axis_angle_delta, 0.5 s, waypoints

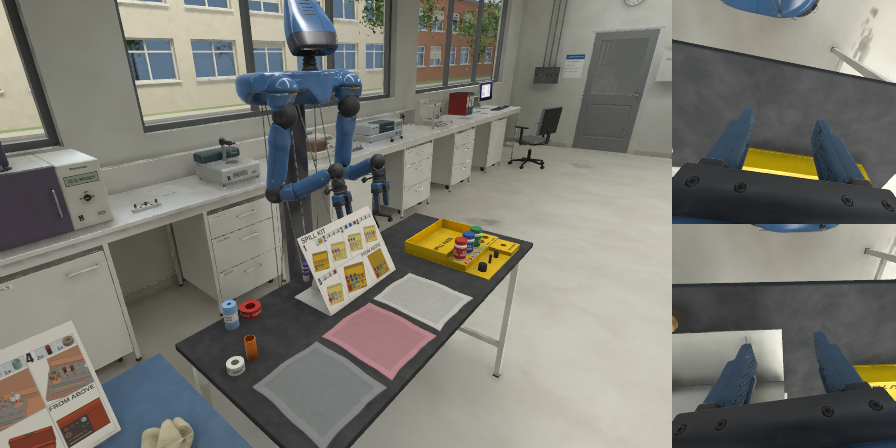R 321 -101 172, 21 3 -98, -16 99 0, 63. L 332 168 163, 13 0 -99, 1 100 0, 63. Base. Camera 1373 -1320 832, -62 68 -39, 75 67 -3

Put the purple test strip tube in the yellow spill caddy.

right position: -0.2 -0.1 0.0; rotation: 0.79 -0.61 0.03 0.1
left position: -0.2 -0.1 0.1; rotation: 0.70 -0.72 0.00 0.1
base: 0.0 -12.4 0.2
